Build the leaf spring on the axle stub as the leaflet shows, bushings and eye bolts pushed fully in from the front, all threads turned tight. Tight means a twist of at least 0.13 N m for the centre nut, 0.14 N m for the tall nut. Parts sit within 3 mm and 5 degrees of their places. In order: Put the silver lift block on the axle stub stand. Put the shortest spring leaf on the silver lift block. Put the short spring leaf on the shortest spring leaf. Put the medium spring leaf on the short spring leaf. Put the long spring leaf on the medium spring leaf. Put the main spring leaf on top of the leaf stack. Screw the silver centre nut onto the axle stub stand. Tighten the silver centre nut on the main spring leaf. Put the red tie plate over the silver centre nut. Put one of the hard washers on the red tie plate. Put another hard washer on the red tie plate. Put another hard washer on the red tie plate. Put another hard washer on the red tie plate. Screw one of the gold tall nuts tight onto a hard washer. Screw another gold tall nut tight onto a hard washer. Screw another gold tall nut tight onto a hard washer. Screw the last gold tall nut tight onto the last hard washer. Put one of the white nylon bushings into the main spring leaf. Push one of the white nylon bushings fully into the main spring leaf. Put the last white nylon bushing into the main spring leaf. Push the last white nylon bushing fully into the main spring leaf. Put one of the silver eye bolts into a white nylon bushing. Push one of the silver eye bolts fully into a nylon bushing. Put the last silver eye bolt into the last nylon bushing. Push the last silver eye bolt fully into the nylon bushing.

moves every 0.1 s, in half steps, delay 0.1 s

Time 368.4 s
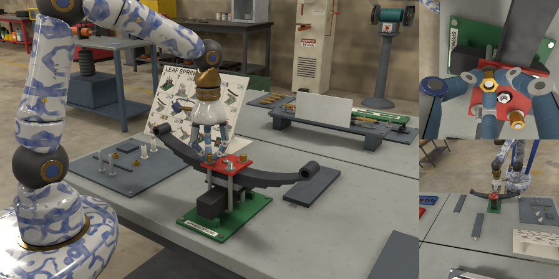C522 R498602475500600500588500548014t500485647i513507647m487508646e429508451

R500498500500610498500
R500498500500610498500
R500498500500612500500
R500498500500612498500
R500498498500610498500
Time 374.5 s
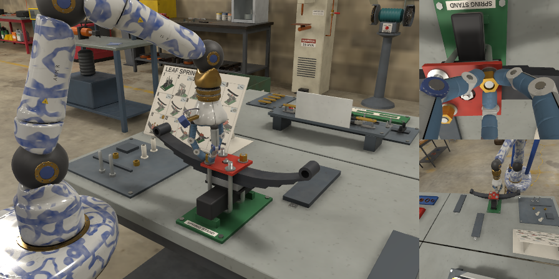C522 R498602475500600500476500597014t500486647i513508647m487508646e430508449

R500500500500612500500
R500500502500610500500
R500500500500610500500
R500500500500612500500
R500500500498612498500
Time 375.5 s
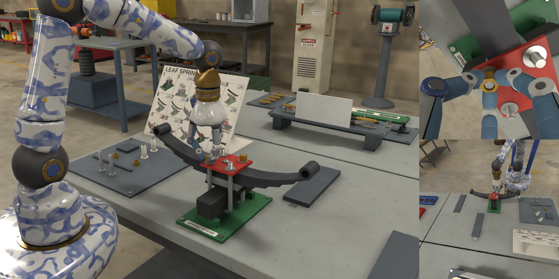C522 R498603475500600500598500479014t500486647i513508647m487508646e428508453

R500500498500610498500
R500500498500612498500
R500498498500612498500
R500498500500610500500
R500500500500610500500
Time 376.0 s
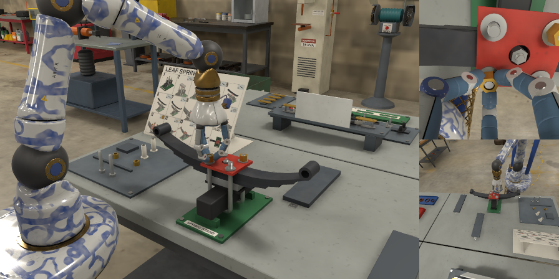C522 R499603475500600500535500406014t500485647i512508647m487508646e427508454

R498498500500612498500
R498498500500612498500
R498498500500610500500
R500498500500586500500t500506497i493496496m506495496
R498498500498544500500t500501500i499500500m500500501
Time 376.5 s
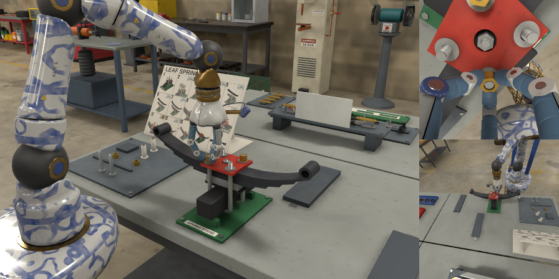C522 R499603475500600500439500420014t500485647i513508647m487508646e427509457

Rt500499500i501500500m499500500
Rt500499500i501501500m499501500
Rt500498499i501501499m498501499
Rt500498499i502502499m497501499
Rt500492499i506504499m494503500
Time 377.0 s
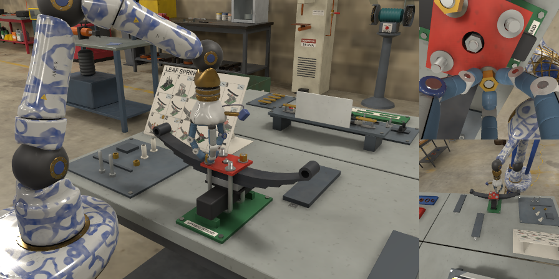C522 R498603475500600499425499434019t500482647i515509647m485509646e426509457

Rt500494500i505503500m496502501
Rm497502501
hold
R502500500500476500500
R502500500500434500500
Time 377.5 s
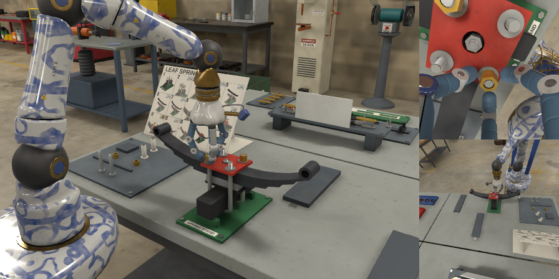C522 R498603475500600499426499432031t500476647i520512646m480512647e426509457

R500500500500402502500
R498500498500392502500
R500500500502390502500
R500500500502388502500
R500500500500388500500
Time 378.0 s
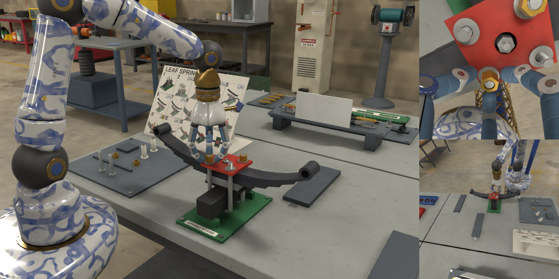C522 R498603475500600500507500400031t500476647i520512646m480512647e427508455

R500500500500390500500
R500498500500390502500
R500500498500390502500
R500500498500390502500
R500500500500390500500
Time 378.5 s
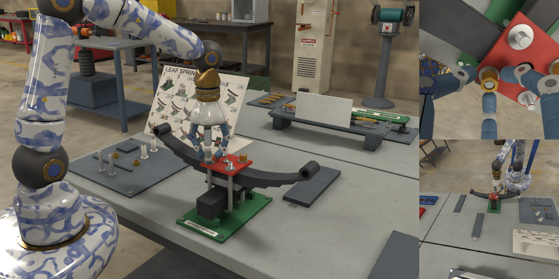C522 R498603475500600500588500452031t500476647i520512646m480512647e428508453

R500500502502388500500
R500500500500388502500
R500500498500390502500
R500500500500390502500
R500500500500390500500
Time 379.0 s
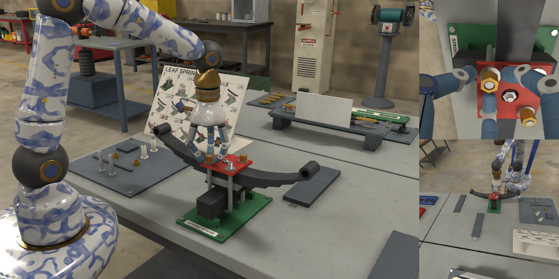C522 R498603475500600500587500549031t500476647i520512646m480512647e429508451

R500500500500388500500
R500500500500388502500
R500500500500390502500
R500500500500390502500
R500498500502390500500
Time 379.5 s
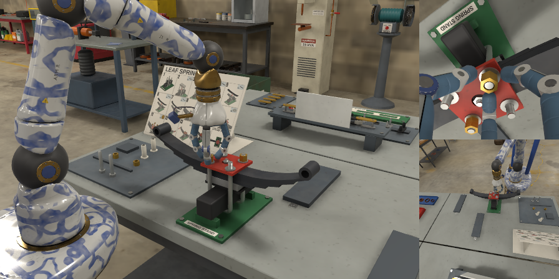C522 R498603475500600500505500600031t500476647i520512646m480512647e430508449

R500500500502388500500
R500500500500388500500
R500500500500390500500t500506500i496497500m504497500
R500500500500390500500
R500500500500414500500t500506500m505497500
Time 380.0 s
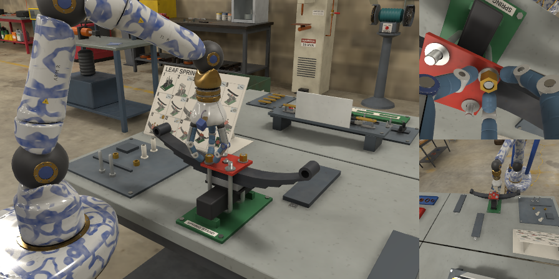C522 R498603475500600500419500558027t500479647i518511646m481511647e430508448

R500500500500456500500t500506500i496498500m505497500
Rt500506500i496498500m505497500
Rt500501499i496498500m505497499
Rt500500499i498499500m501500499
R500500500500524500500t500506497i495497497m507496496
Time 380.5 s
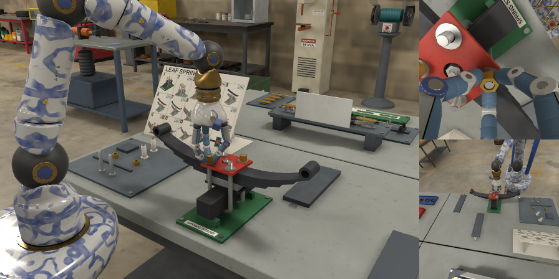C522 R498603475500600500405500532017t500483647i514508647m486508648e430508448

R500500500500566500500t500512496i490494495m511494494
R500500500500598500500t500511496i491495495
R500498500500610500500i490495495m511493495
R498498500500612500500t500510495i489494493m512491493
R498498500500612500500t500512494i487493492m513491492
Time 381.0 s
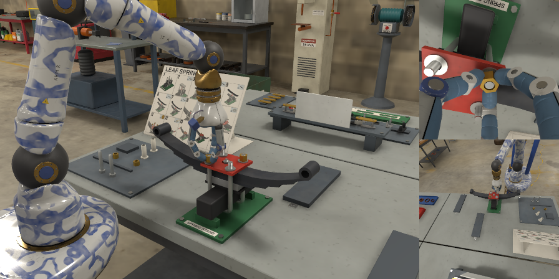C522 R499603475500600500449500586014t500485647i514508646m487508647e430508448

R500498500498610500500m514490491
R500498500498610500500
R500498500500612500500m514491492
R500498500500612498500e493500511
R500498500500610498500
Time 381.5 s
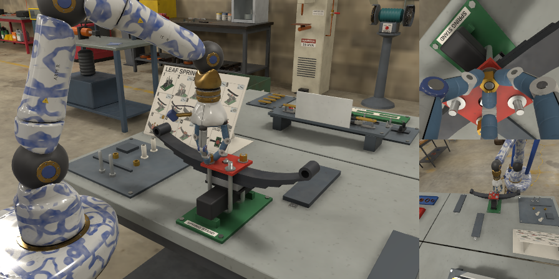C522 R498603475500600500545500589014t500486647i513508646m487508647e430508450

R500498502500610498500
R500498500500612500500
R500498500500612500500
R500498500500610498500
R500498500500610498500
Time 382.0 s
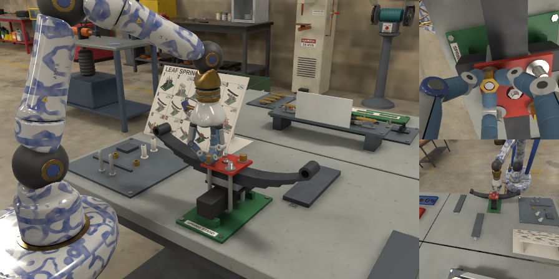C522 R498603475500600500600500509014t500485647i513508646m487508647e429508452

R500498500500612498500
R500498500500612500500
R500496500500610500500m513490492
R500496500500610498500
R500496500500612498500
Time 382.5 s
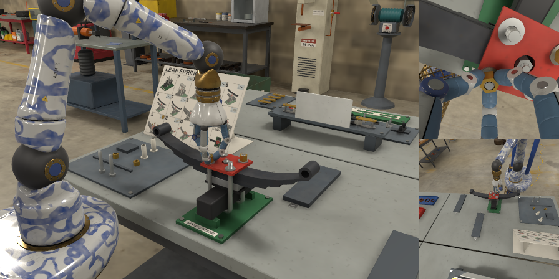C522 R498603475500600500561500421014t500486647i513508646m487508647e428508454

R500496500500612498500
R500496500500610498500
R500496500500610498500
R500496500500610500500
R500496500500612500500
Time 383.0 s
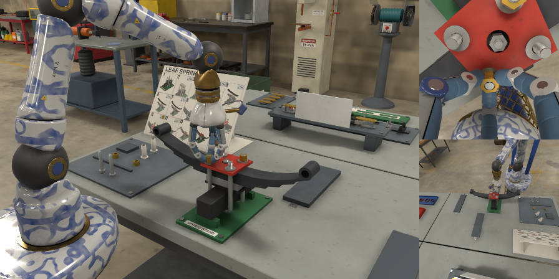C522 R498603475500600500466500406014t500486647i513508646m487508647e427508456

R500496500498588500500t500506497i493496497m507495496
R500496500498544500500t500501500i500500501m501500500
Rt500499500i501500500m499500500
Rt500498500i501501500m499500500
Rt500498499i501501499m498500499
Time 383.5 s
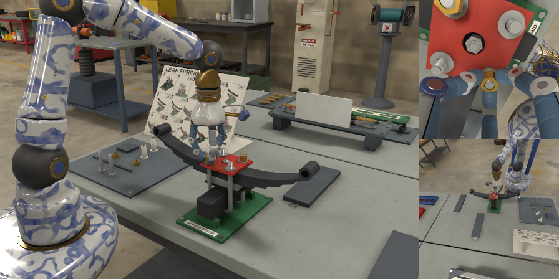C522 R498603475499600500425499434018t500484647i515508647m486509647e427509458

Rt500498499i502502499m498501499
Rt500493500i506503500m494503500
Rt500494500i505503500m495503500
Ri503501500
hold
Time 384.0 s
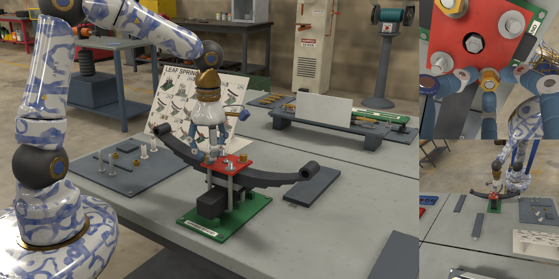C522 R498603475499600499425499434030t500477647i520512646m480511647e427509458

R500498500500476500500
R498498500500434500500
R500500500500402500500
R500502498500390502500
R500500498500390502500
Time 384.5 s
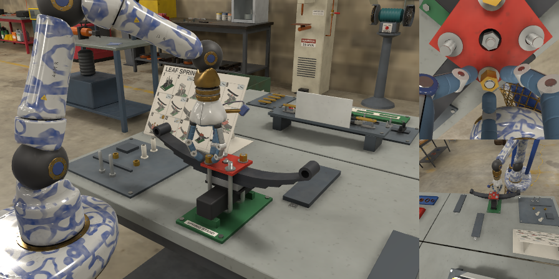C522 R498603475500600499467499406031t500476647i520511646m480512647e427509456

R500500500502390502500
R500500500502390502500
R500500500500390500500
R500500500500388500500
R498500498500388502500
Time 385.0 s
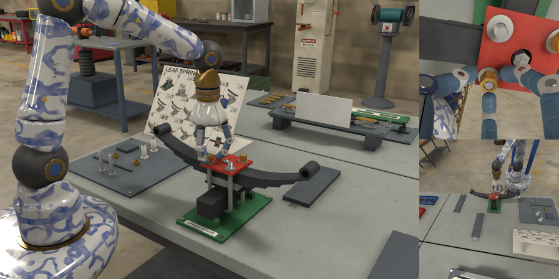C522 R498603475501600500562499422031t500476647i520511646m480512647e428508454

R500500498500390502500
R500500500500390502500
R500500500500390502500
R500500500500390500500
R500500500502388500500
